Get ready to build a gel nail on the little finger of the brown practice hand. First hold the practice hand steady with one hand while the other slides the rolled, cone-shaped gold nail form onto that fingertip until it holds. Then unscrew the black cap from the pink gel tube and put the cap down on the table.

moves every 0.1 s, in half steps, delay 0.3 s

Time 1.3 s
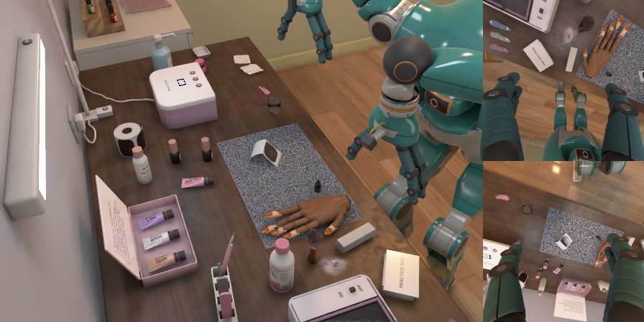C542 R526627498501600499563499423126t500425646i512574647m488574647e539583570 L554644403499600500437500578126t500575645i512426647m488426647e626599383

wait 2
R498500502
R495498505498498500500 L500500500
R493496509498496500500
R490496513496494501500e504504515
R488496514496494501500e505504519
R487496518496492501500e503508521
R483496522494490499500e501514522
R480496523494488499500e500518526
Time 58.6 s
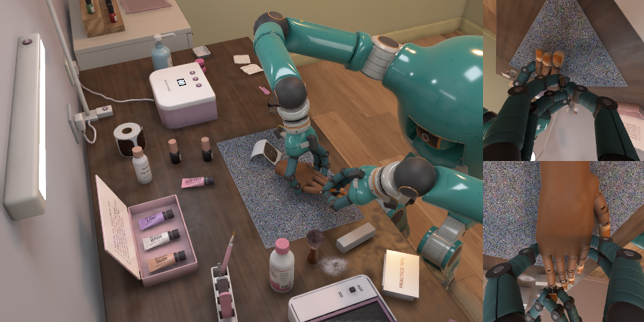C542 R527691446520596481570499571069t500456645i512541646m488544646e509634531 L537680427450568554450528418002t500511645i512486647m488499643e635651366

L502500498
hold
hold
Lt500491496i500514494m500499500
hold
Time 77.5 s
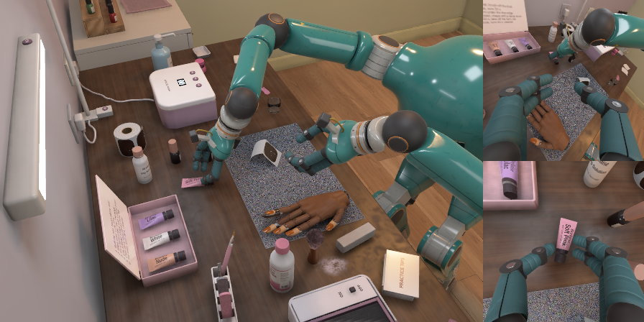C542 R461692456453588500471485595028t500477645i512522646m488522646e509634529 L518648427431553549538469587032t500525645i512476647m488476646e619653373

R494512501
R496510499
R498506500
R498506500
hold
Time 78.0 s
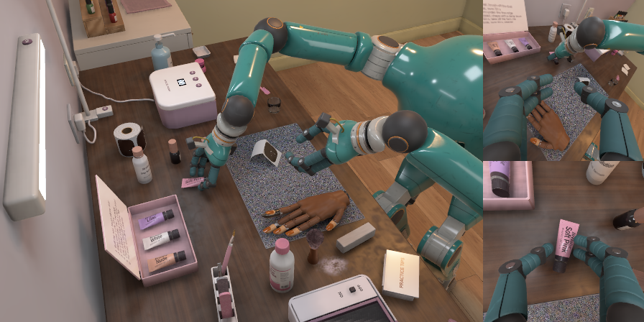C542 R459697456453588500471485595030t500476645i512524647m488523646e508636528 L518648427431553549538469587032t500525645i512476647m488476646e619653373

Rt500498501
hold
Rt500502501i500496500m500496500
Rt500503501i500495500
Rt500504501i500495500m500496500
Rt500504500i500495500m500495500
Rt500501500i500499500m500499500
Rt500505498i500496499m500497499
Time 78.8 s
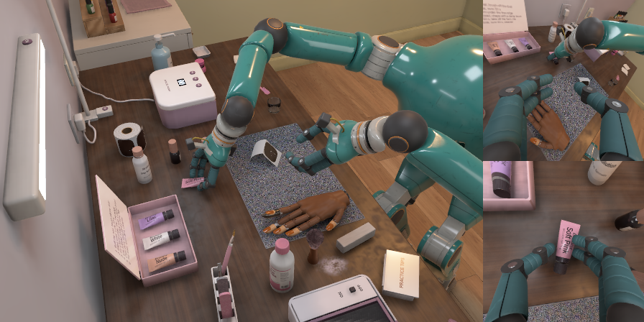C542 R459697456453588499471486595024t500479645i512520647m488520646e508636528 L518648427431553549538469587032t500525645i512476647m488476646e619653373

Rt500510496i500493497m500493497
Rt500515494i500489496m500489496
R500504502t500513495m500489496
hold
Rm500488496
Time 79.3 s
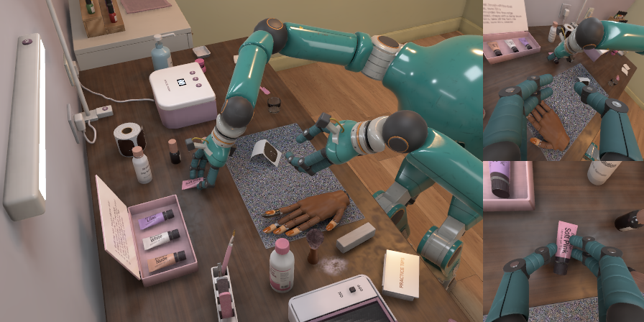C542 R458697456453588499471485595017t500483644i512517646m488518646e508637528 L518648427431553549538469587032t500525645i512476647m488476646e619653373

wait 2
R502500500
R506494501
R512482502
R516470500t500507498i500495499m500491497
R516464500i500499500
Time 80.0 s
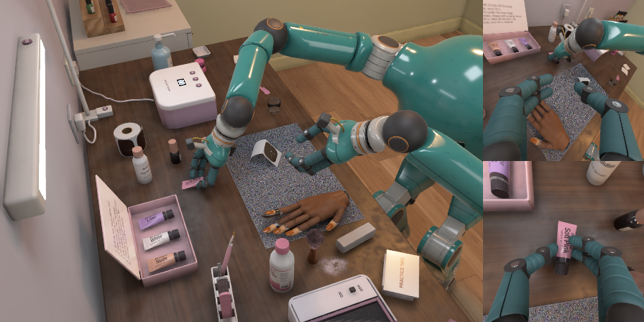C542 R458697456453588500471485595016t500484644i512516646m488518646e508636528 L518648427431553549538469587032t500525645i512476647m488476646e619653373

R516466500i500502501m500490497
R512474500t500508497i500501500m500489496
R508482499
hold
hold
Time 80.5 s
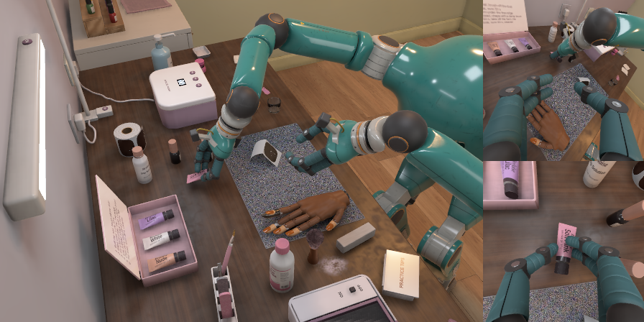C542 R462690456453588500471485595014t500484645i512511644m488518646e509633529 L518648427431553549538469587032t500525645i512476647m488476646e619653373

hold
R508494497499504496500e505488495
R518484490497510493500e506486487
R535470483496520487500
R550460477495532479500
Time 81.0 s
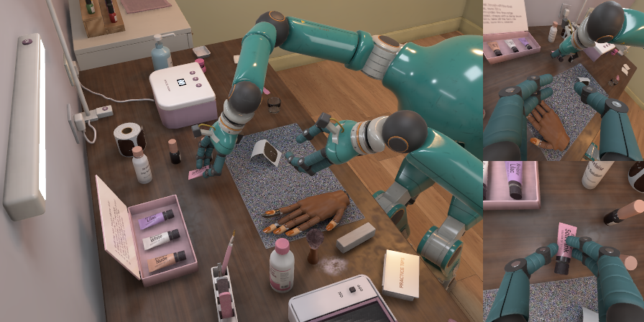C542 R463688456453588500471485595014t500484644i512512644m488518646e509633529 L518648427431553549538469587032t500525645i512476647m488476646e619653373

R563446469494540475500
R572440466494544473500i500501501m500488495
R576438465494546471500
R574440466494546471500
R567446467494538475500
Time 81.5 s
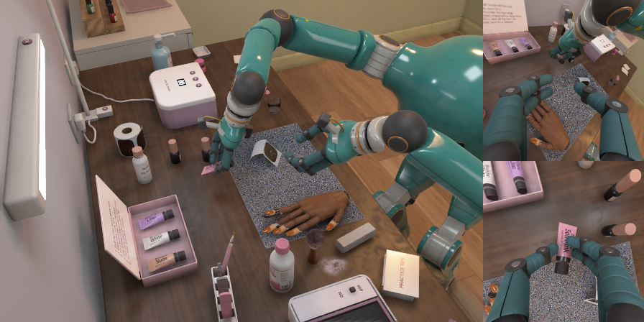C542 R474679451467594505492492599014t500484644i512512644m488518646e512628521 L518648427431553549538469587032t500525645i512476647m488476646e619653373

R561452469495530481500
R548462473498520488500
R536470477499510494500
R522482485498504498500
R513490492
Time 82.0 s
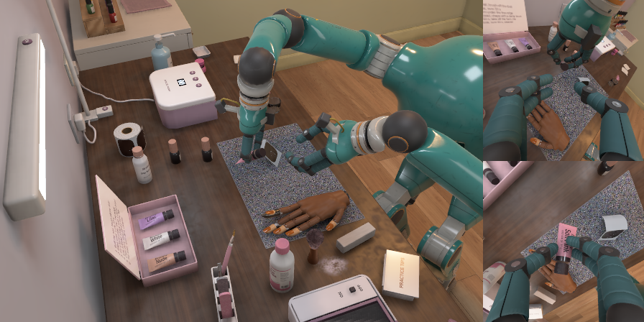C542 R494664442493599507527496596014t500484644i512512645m488518646e517623509 L518648427431553549538469587032t500525645i512476647m488476646e619653373

hold
hold
R500500500
hold
Lt500497500i500503500m500503500
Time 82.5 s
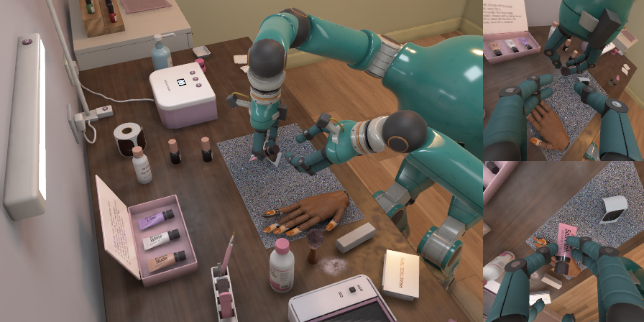C542 R500659439496600506532496595014t500484644i512512645m488518646e520621505 L518648427431553549538469587032t500525645i512476647m488476646e619653373

L495502503500500498500t500495499i500504499
L491504507503498496500t500498500i500503500
Ri500502501m500487495 L484510516505496495500t500494498i500505499m500504499
L476514523507496495500t500487495i500510497m500509497
L470516526507496493500t500501500i500499500m500500501
L468518526507494493500t500505502m500498501
L472516522505494495500
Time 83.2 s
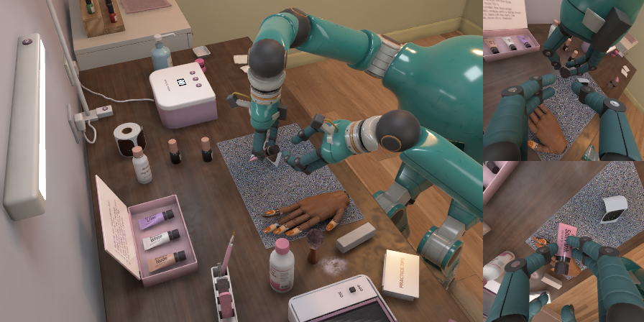C542 R500659439496600506532496595014t500484644i512512645m488518646e520621505 L516649429432554550536465587022t500519644i512481646m488480646e617653374

L479514517
L484512514502500500500
L489512508502500500500
L493508505
L495504503
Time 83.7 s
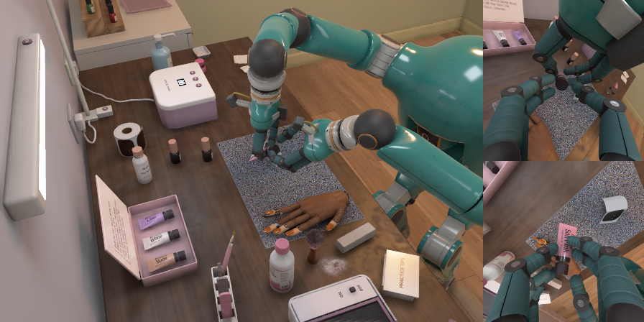C542 R500659439496600506532496595014t500484644i512513645m488518646e520621505 L508653435433555550531460586025t500522645i512479646m488480646e610654378

hold
L498500502i500500501
hold
hold
Rt500510496i500499500m500485494 L500500500t500496500i500503500m500504500
Rt500512496i500498500m500484494 Lt500495500i500505500
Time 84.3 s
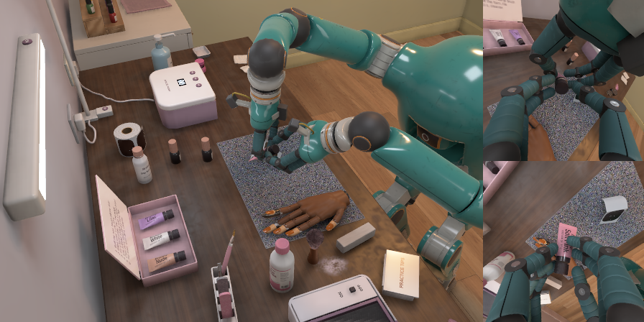C542 R500659439496600506532496595014t500484644i512513645m488518646e520621505 L507655436433554550531459586025t500522645i512479646m488480646e608655380

Rt500513495i500497499 Lt500495500i500505500m500504500
Rt500508497i500501501m500487495 Lt500495500i500505500m500504500
Lt500495500i500505500m500504500
Lt500495500i500505500m500504500
Lt500499500i500501500m500501500
Lt500492497i500506498m500506498
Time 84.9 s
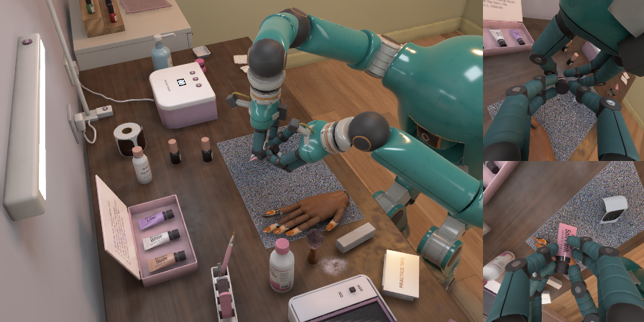C542 R500659439496600506532496595014t500484645i512513646m488518646e520621505 L507655436433554550531459586015t500516646i512484647m488484646e608655380

Lt500485493i500511495m500511495
Lt500481490i500515493m500515494
hold
Lt500484493i500513495m500513495
Lt500488495i500510496m500511496
Ri500498499
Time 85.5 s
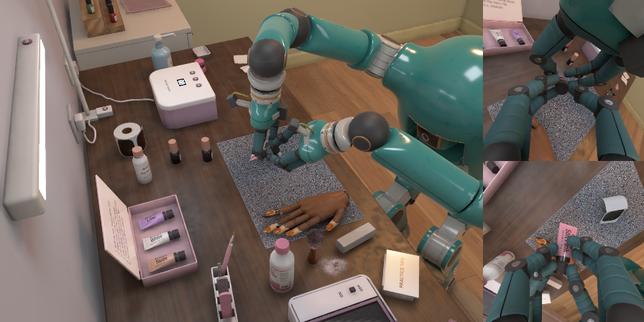C542 R500659439496600506532496595014t500484645i512514646m488518646e520621505 L507655436433554550531459586010t500513645i512487646m488486646e608655380

hold
Rt500506498i500499500m500490497
Rt500502499m500497499
Rt500499500i500501500m500501500
Rt500498500i500503500m500502500
Rt500497500i500504500m500503500
Rt500496500i500505500m500504500
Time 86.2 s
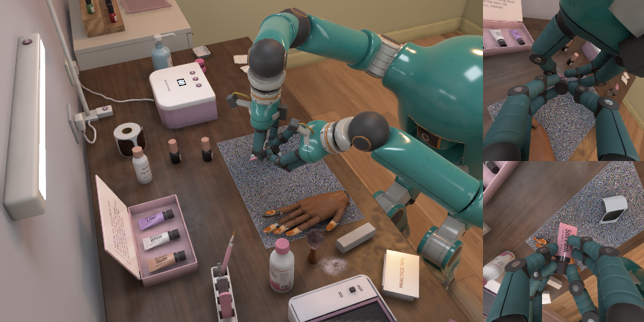C542 R500659439496600506532496595016t500483645i512514646m488519646e520621505 L507655436433555550531460586010t500513645i512487646m488486646e608655380

Rt500490500i500511500m500510500
Ri500510500m500508500
Rm500504500
Rt500497500
Ri500502500
